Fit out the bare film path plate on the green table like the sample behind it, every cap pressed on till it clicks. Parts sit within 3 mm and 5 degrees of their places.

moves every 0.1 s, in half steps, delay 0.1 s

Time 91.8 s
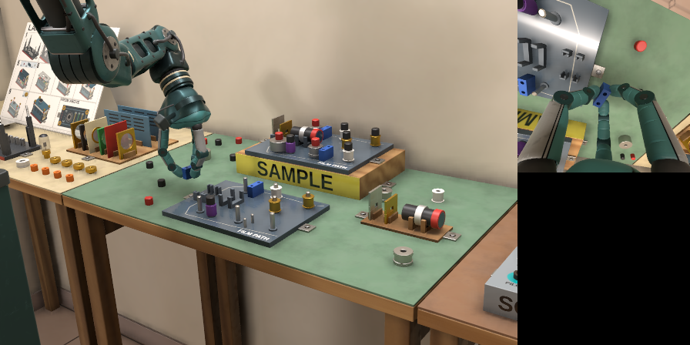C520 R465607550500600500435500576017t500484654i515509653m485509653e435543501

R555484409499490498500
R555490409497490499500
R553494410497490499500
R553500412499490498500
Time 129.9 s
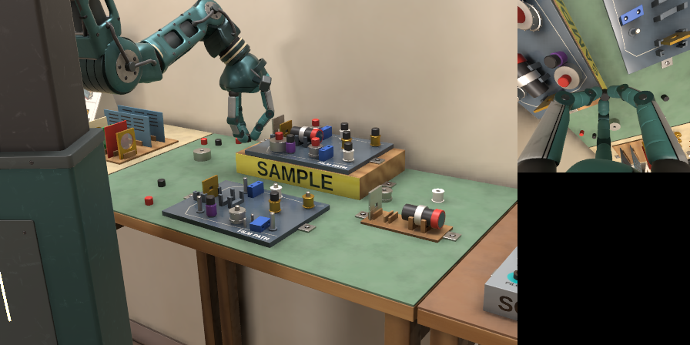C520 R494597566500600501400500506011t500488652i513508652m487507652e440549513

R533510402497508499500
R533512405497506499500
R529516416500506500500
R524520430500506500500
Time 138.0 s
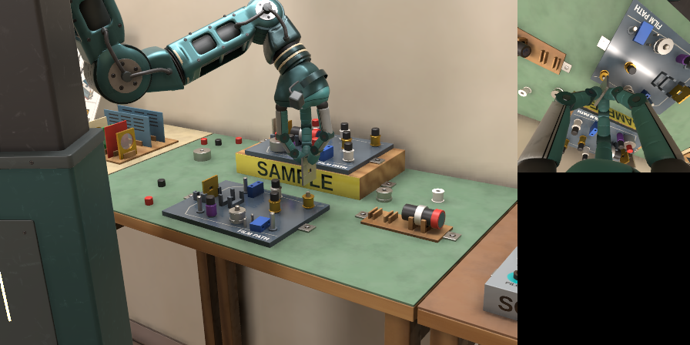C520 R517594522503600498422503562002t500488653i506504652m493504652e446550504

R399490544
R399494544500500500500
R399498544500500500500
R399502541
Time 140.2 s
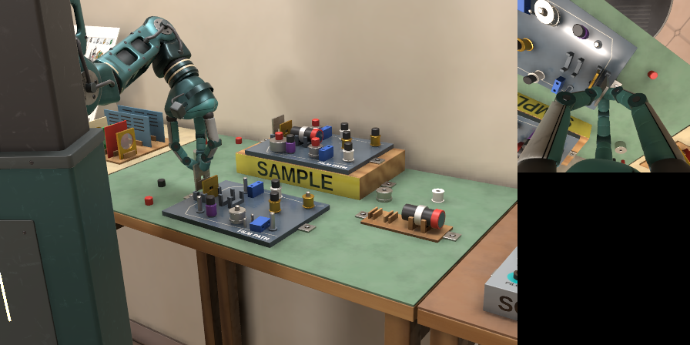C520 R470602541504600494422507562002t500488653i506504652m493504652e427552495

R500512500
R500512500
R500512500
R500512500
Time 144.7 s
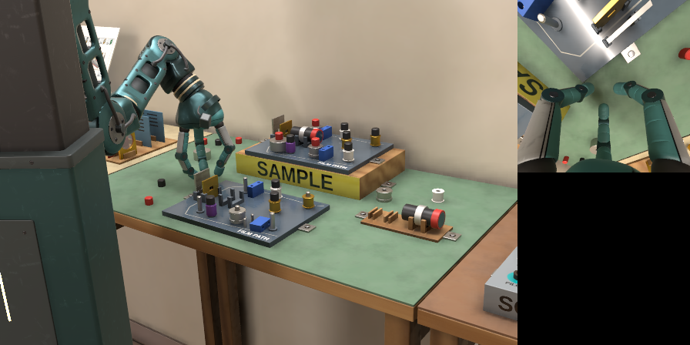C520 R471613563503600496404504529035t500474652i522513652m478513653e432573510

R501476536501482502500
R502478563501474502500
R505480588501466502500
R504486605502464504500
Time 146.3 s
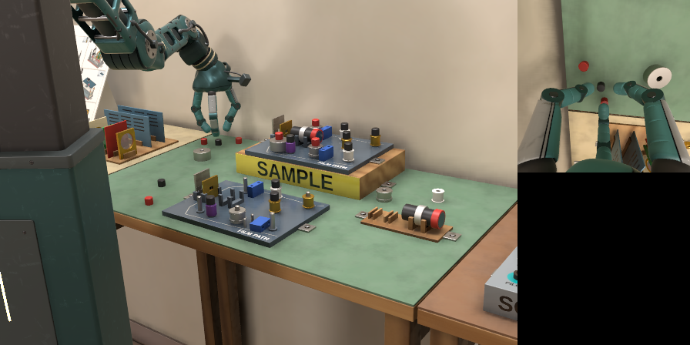C520 R473611628500600499414500449035t500474652i522513652m478513653e442547556

hold
hold
R499500498500500500500
hold
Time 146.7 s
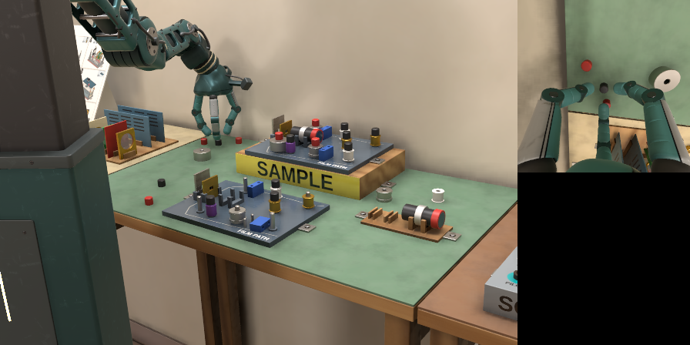C520 R473613629500600500415500448035t500474652i522513652m478513653e442546556

R500502500t500503500i498499500m503498500
R502506499t500505500i496498500m505497500
R502512499t500505500
R502516499t500505500i496498500m505497500
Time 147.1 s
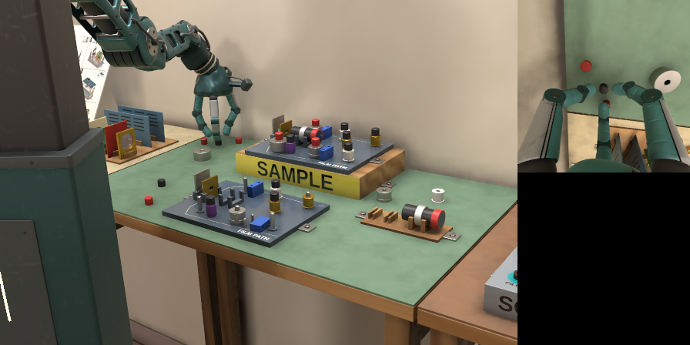C520 R473613628500600500415500448029t500478652i520512652m480511653e442546556

R500518500t500505500i496498500m505497500
R500516500t500505500i496498500m505497499
R500512500t500505500i496498500m505497499
Rt500505500i496498500m505497500
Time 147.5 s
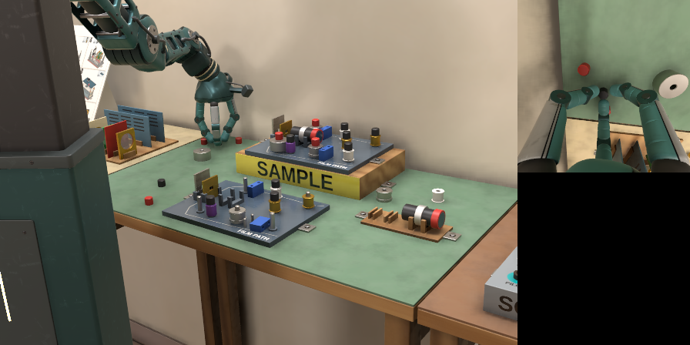C520 R473617628500600500415500448018t500484652i516509652m486508653e442545557

Rt500505500i496498500
Rt500501500i499500500m501500500
Rt500503498i495497497m505497497
R499500498t500506496i491495495m509495494
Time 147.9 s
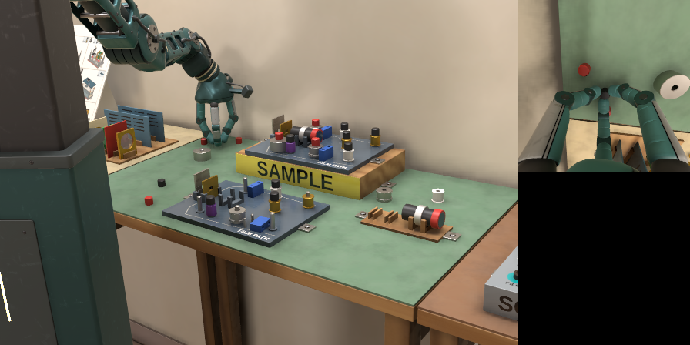C520 R473617628500600500415500448014t500486653i515508653m488507653e442545557

R500486496500502500500t500508495i490494494m510494493
R501470490500506500500t500507496i491495495m509495494
R507454467500512500500t500506497m508495495
R511446437500518500500i492495496m508496496
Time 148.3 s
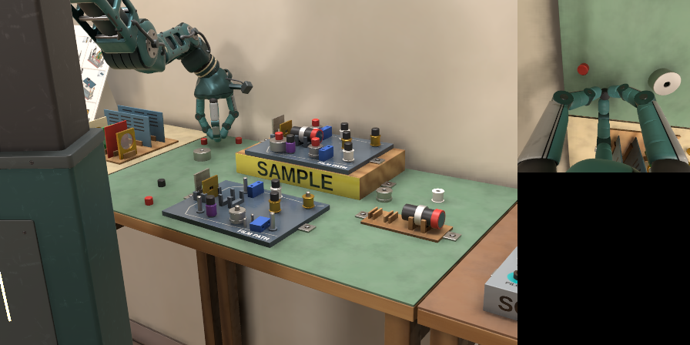C520 R473613627500600500413500450011t500487652i514508652m489506652e442547555

R517452409500522500500
R521460396498522501500
R527470390498522501500
R529478389498522501500
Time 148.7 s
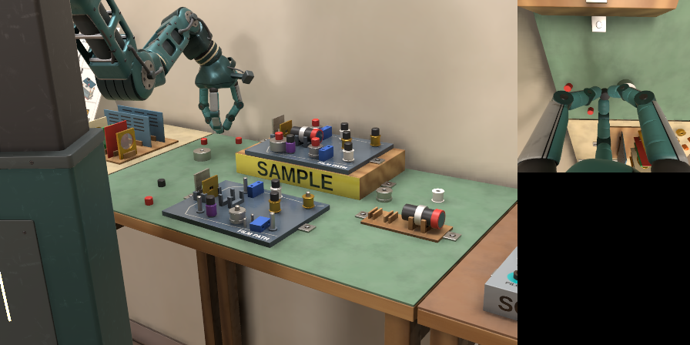C520 R477603608500600501407500464012t500487652i514508652m489506652e441559542

R532484387498522501500
R535486388498522501500
R539490388497522499500
R543494390497522499500
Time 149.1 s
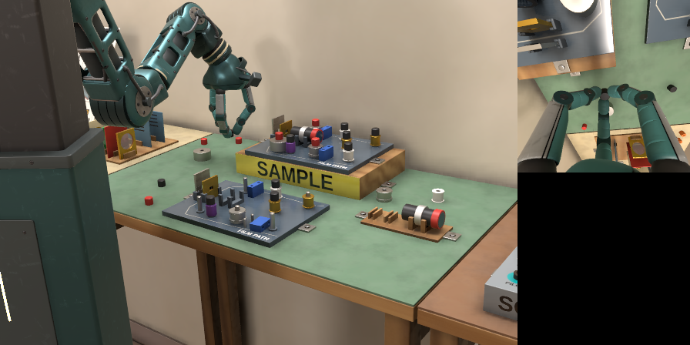C520 R483600588500600501403500477012t500487652i514508652m489506652e441567527

R544496392498522501500
R547496393498522501500
R549498394497522499500
R553500396497520499500
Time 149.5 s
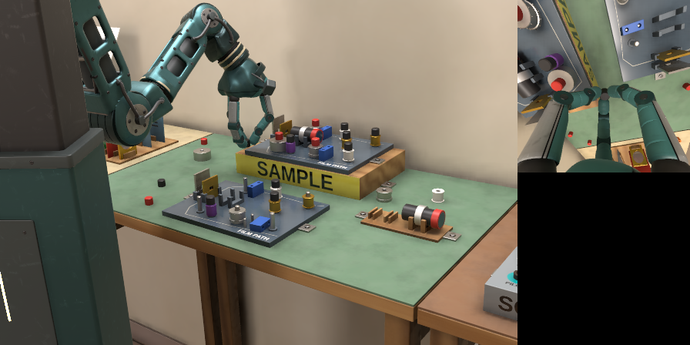C520 R494599563499600501400499495012t500487652i514508652m489506652e441571515

R554504398500520500500
R557504399500522500500
R559508402497522499500
R560508406497522499500
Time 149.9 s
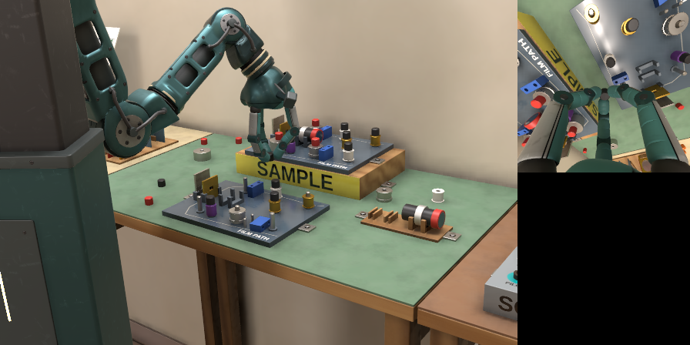C520 R505599541499600501401499510012t500487652i514508652m489506652e442572507

R556512415499522498500
R550512428499520498500
R540516444497518499500
R531516461497516499500
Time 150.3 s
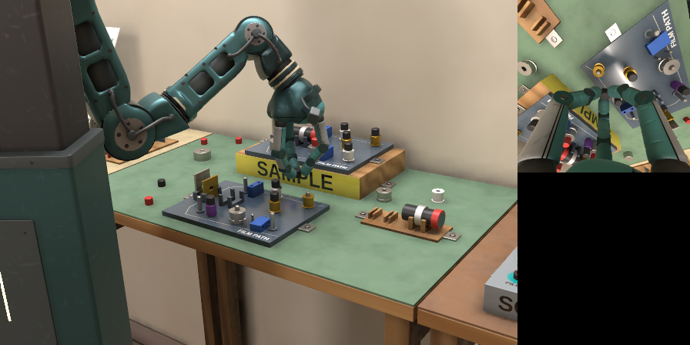C520 R517602524499600500403499525012t500487652i514508652m489506652e445572503

R516516480499510498500
R505514493
R500510500500502500500
hold
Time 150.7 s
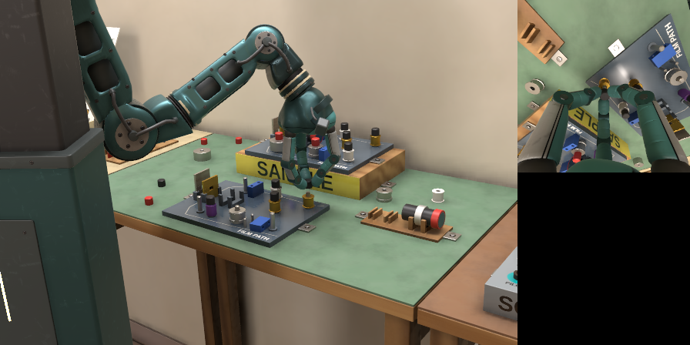C520 R520605520500600500405500531012t500487652i514508652m489506652e447572502

hold
R500504500
R499508503
R498514501
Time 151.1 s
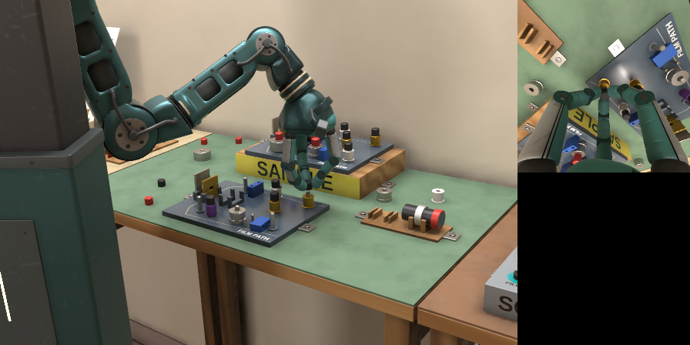C520 R520606520499600500405499532012t500487652i514508652m489506652e447572502

R498518501
R500514500
R500506500
hold
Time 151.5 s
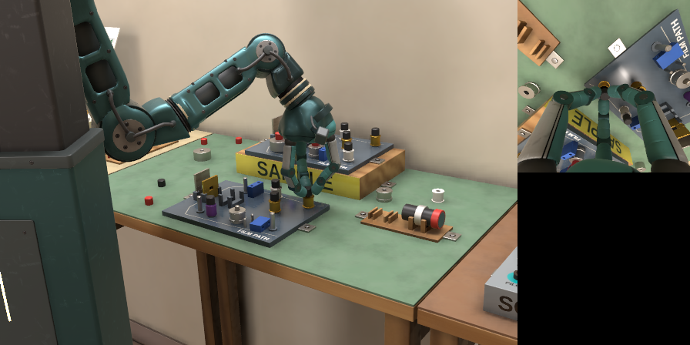C520 R520609521499600500405499532011t500487652i514508652m489506652e446572502

hold
R500504500t500511495i484491491m515492492
R500508500t500519489i474485482m525486482
R500512500t500524486i469482476m530483477
R500518500m529483477
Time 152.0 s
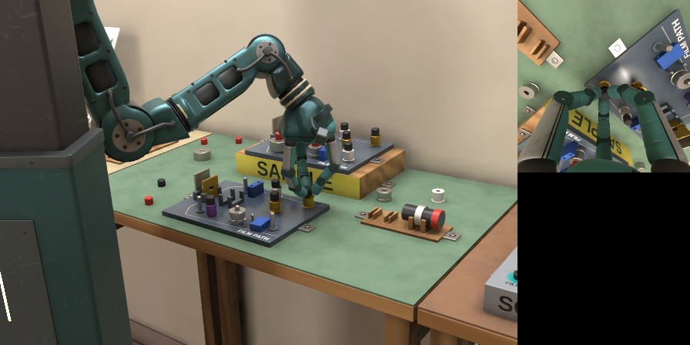C520 R520609521500600500405500532010t500488651i513508652m489506651e446572502

R498526501
R497532499
R497532499t500523485i470483477
R497530499
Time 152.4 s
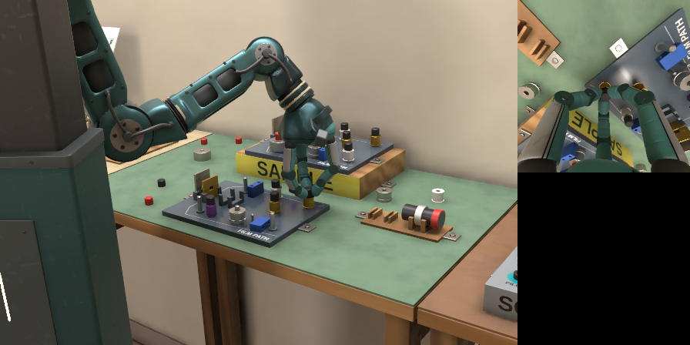C520 R520610521501600500405501531009t500489651i513508651m490506651e445572502

R497514499
R497500499
R497498499
hold
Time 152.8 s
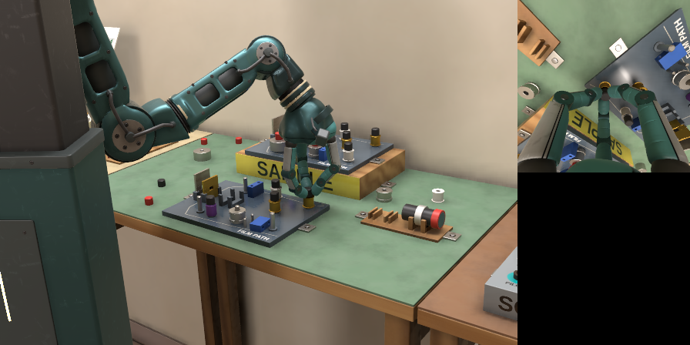C520 R520610521500600500405500532009t500489651i514508651m490506651e446572502

hold
R497498499t500518490i476486484m522487484
Rt500506497i491495496m508495496
R497496499t500499500i501500500m499500500
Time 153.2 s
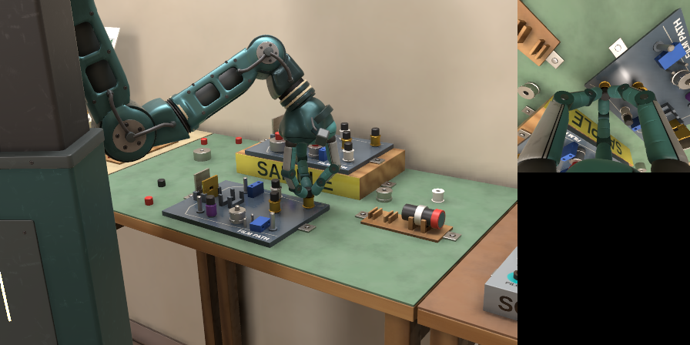C520 R520609521500600500405500532009t500488651i514508651m490506651e446572502

R499494498
R503486496500502500500t500499499i502501499m499501499
R511474492500504500500t500499499m499501499
R535468481500510500500t500494500i505503500m495503499
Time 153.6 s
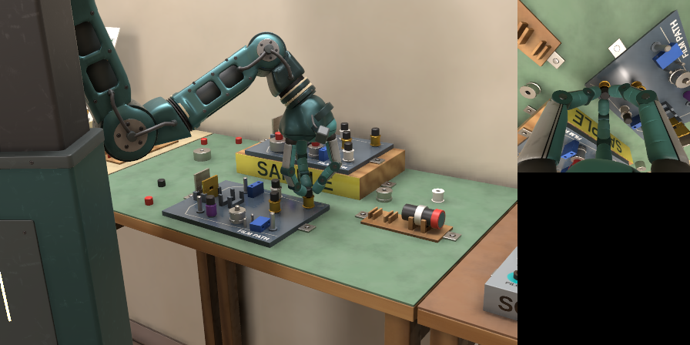C520 R520607520499600500405499532014t500486651i515509651m487507652e446572502

R558472469500514500500t500487501i510506501m489507501
R579476457500516500500t500482501i515509501m484509501
R589482450500516500500t500485501m486508501
R594486447499518498500i507504501
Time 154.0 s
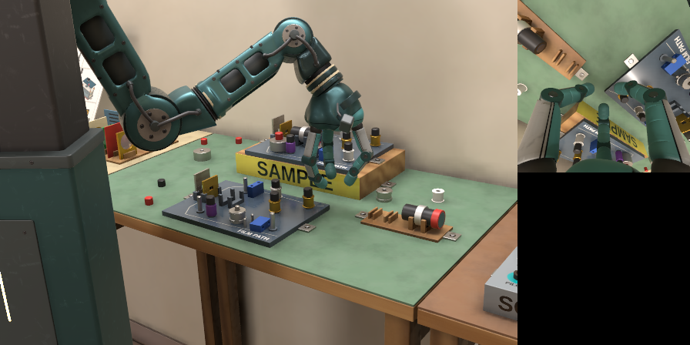C520 R533602513499600500409499542041t500471652i526515652m476514652e457569503

R592490448499518498500t500496500
R590494449499518498500t500498500
R588498452499516498500
R579504457499514498500
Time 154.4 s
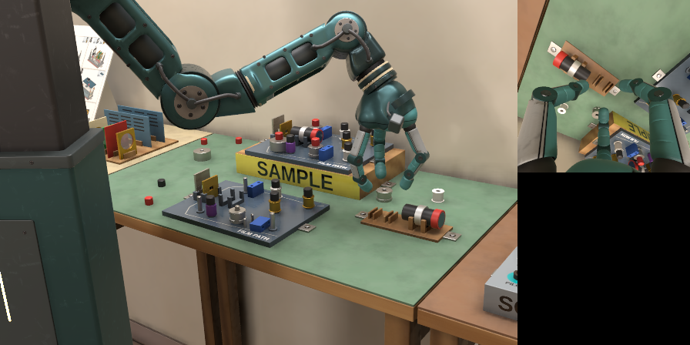C520 R553600502499600500415499553054t500465652i531518653m470517652e473561502

R567508464499514498500
R550514471499512498500
R535518481499510498500
R519520490
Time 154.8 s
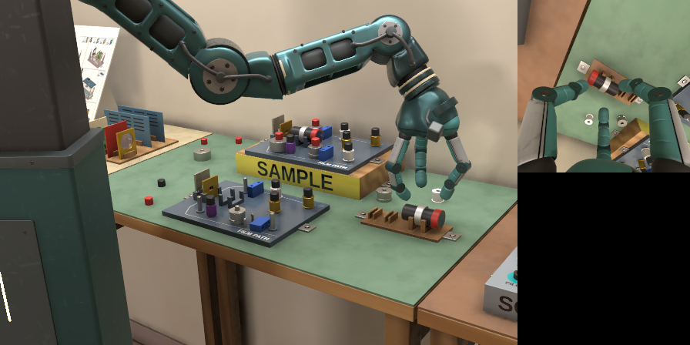C520 R566602495499600500420499560054t500465652i531518653m470517652e486551500

R507516496
R500510500499502498500
hold
hold
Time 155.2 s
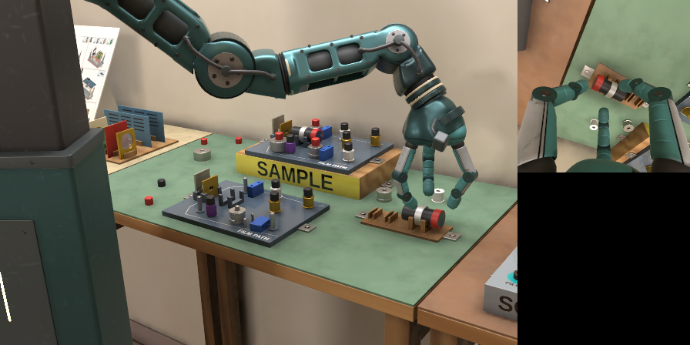C520 R567605494500600500422500562054t500465652i531518653m470517652e488549499

R500500500
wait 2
R500504500t500502500i497498500m502499500
R498512501500498500500t500503500i496497499m503498500
R497518499t500510497i487493495m512493496
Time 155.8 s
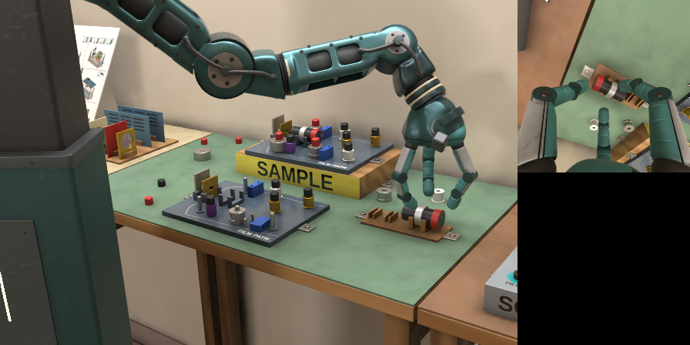C520 R567606494500600499422500562053t500465652i530517653m470517652e488549500

R497522499500498500500t500501500i499499500m500500501
R499524498t500506499i492495498m507496498
R500522500t500497501i505503502m496503502
R500514500t500498501
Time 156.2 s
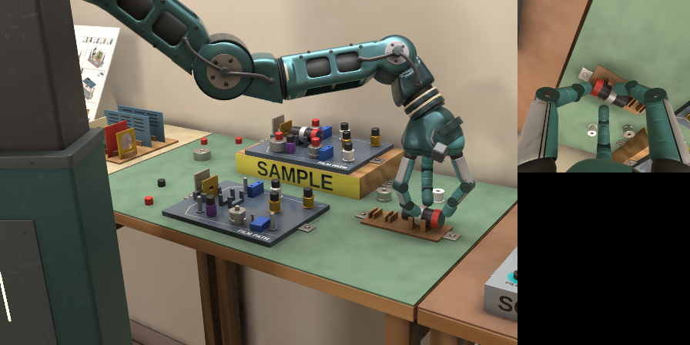C520 R567610494500600499421500561041t500470651i524514651m475514651e488549499

R500508500
R500506500
R500502500
hold
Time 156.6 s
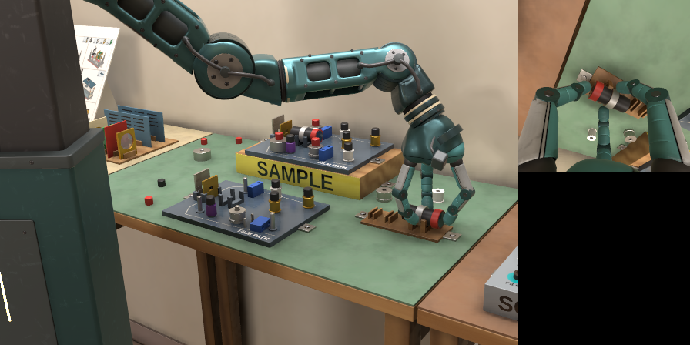C520 R567613494500600500421500561046t500468652i527515652m473516652e488549499

hold
Ri493496500m507496500
hold
hold
Ri495497500m505497500
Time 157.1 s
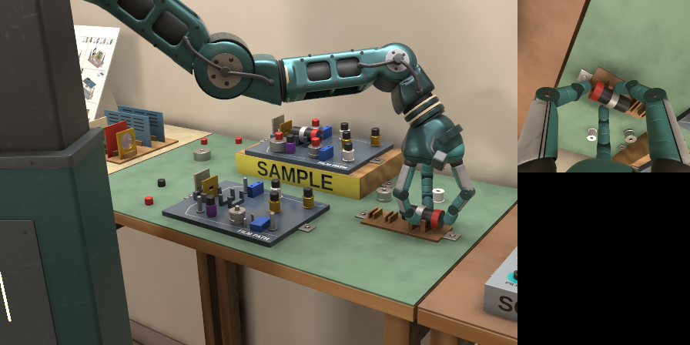C520 R567613494500600499421500561041t500468652i524514652m476514653e488549499

Ri493496500m508495499
Ri492495499m509495498
Ri490494498m511494496
Ri488493495m512493495
hold
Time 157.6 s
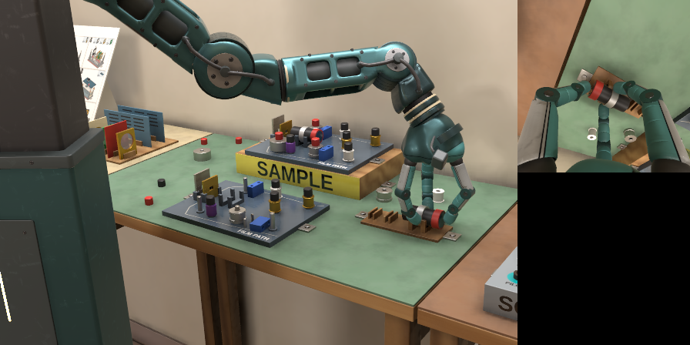C520 R567612494500600500421500561040t500468652i523513654m477513654e488549499

hold
R498488501
R496476502
R486466508
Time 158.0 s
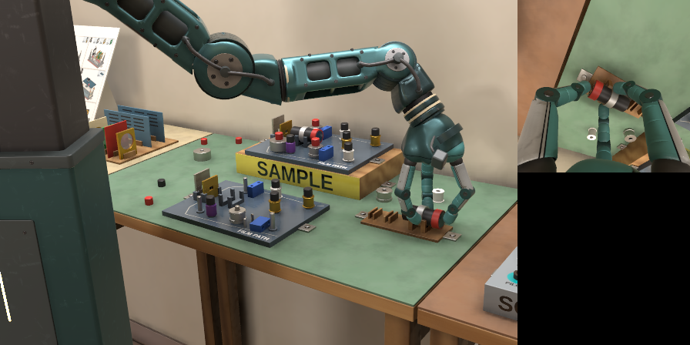C520 R567612494500600499421500562039t500468652i522513654m478513654e488549499

R466464514
R438466524
R415472537
R400478543
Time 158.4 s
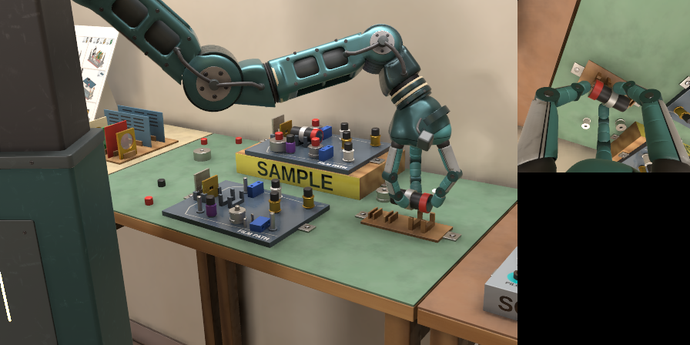C520 R562605496500600499421500562039t500468652i522513654m478513654e481555500

R399482544
R398486542
R398488542
R397492545
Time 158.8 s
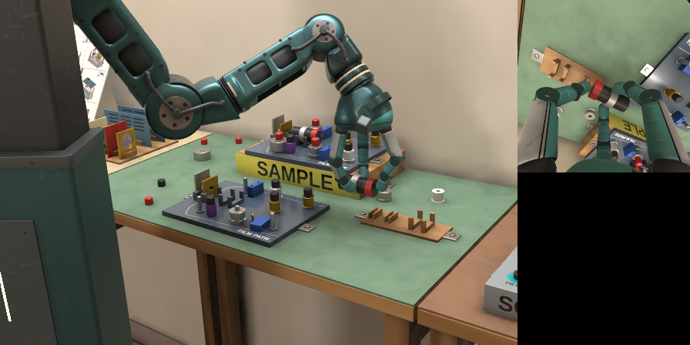C520 R539601506501600499421501561039t500468652i522513654m478513654e465565503

R397494545501502502500
R397496545
R397498545
R399500544
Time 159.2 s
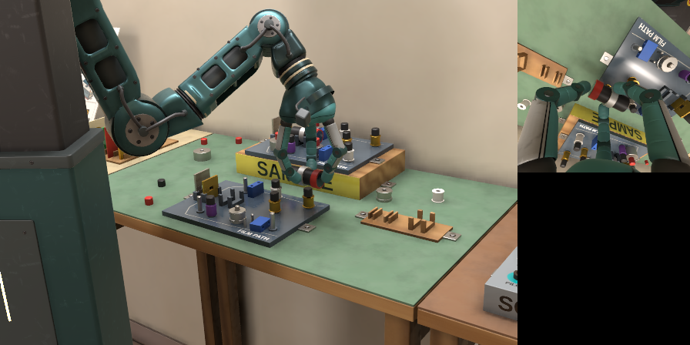C520 R518599515501600500422501562039t500468652i522513654m478513654e449571503

R402504542
R412508539
R422512533
R441518525
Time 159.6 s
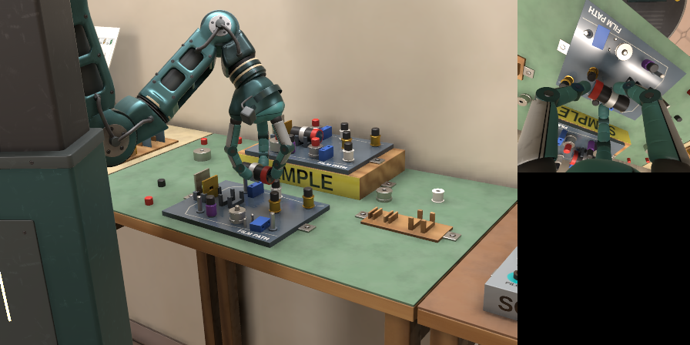C520 R497600523501600500422501562039t500468652i522513654m478513654e436574501

R458522518
R478520510
R493516504
R498510501
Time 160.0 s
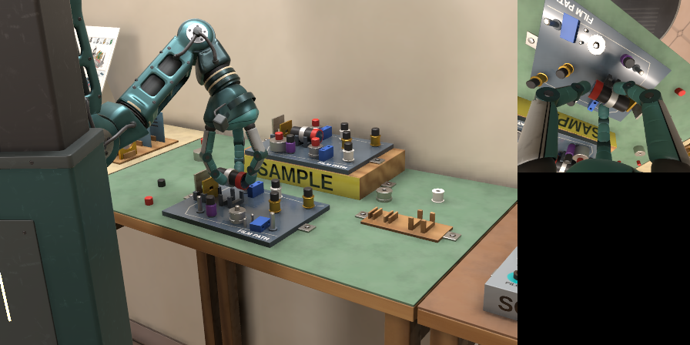C520 R488604527500600500422501562039t500468652i522513654m478513654e430575498

R500506500
hold
hold
hold
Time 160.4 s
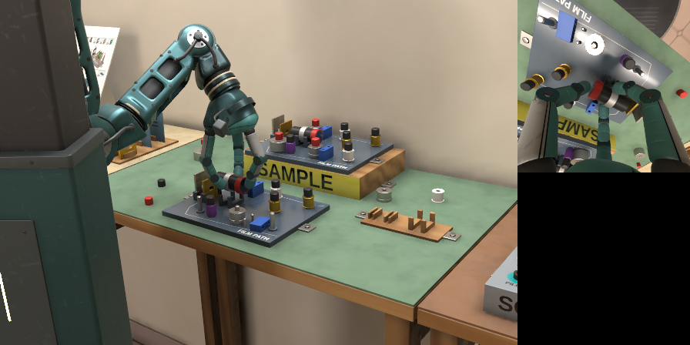C520 R487605527500600500422500562039t500468652i522513654m478513654e430575497

R500500500499500498500
R498502501495500496500
R496504502495500496500
R496508502
R500512500
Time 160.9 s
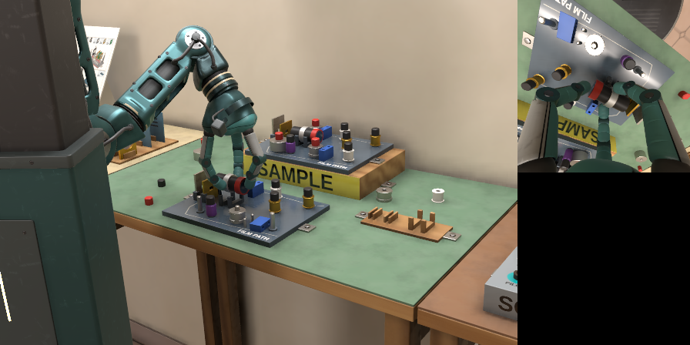C520 R487606527502600498422503562039t500468652i522513654m478513654e429575497

R500512500
R500512500
R500512500
R500510500
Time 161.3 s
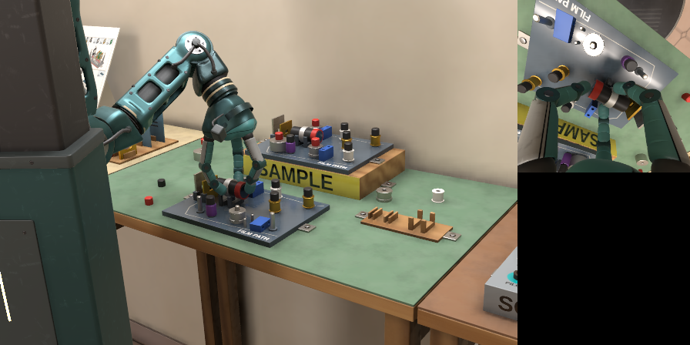C520 R487608527502600497422503562039t500468652i522513654m478513654e429575496

R500510500
R500508500
hold
hold
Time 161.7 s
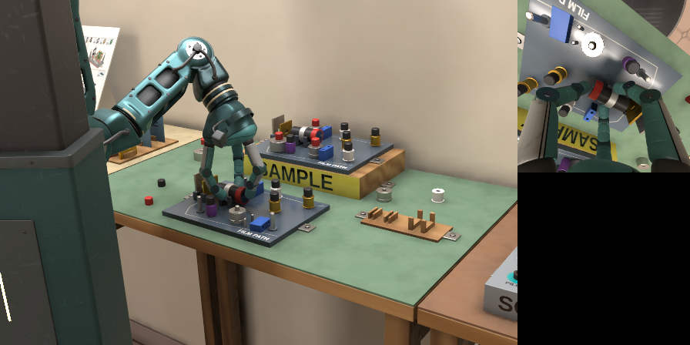C520 R487611527502600497422503562039t500468652i522513654m478513654e428575496

R500498500i498499499m502499499
Ri499500499m501499499
R500496500i499500500m501500500
R500494500t500499500i500500499m499500500
R504482500t500498500i501500500
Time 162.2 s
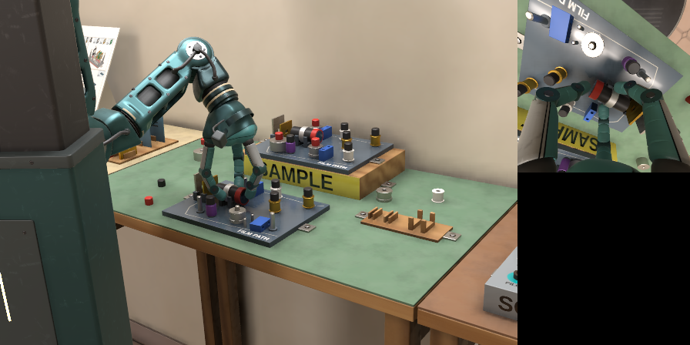C520 R487610527502600497422503562041t500468652i524514654m477514654e428575496

R513470500t500497500i502501500m498501500
R542462502t500495500i505503500m495503499
R571460505t500495500i507504499m493504499
R596464505501500502500t500498500m495503499
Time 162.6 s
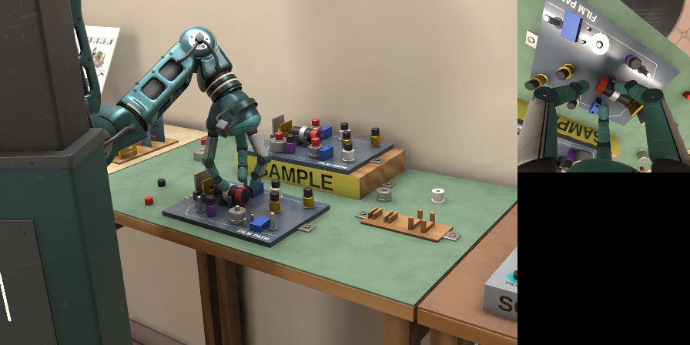C520 R491605528502600498422503562046t500465652i525515654m475515654e432575499

R609474504t500501500i503502499
R614482504t500503500
R614488504502500499500
R614496504502500499500
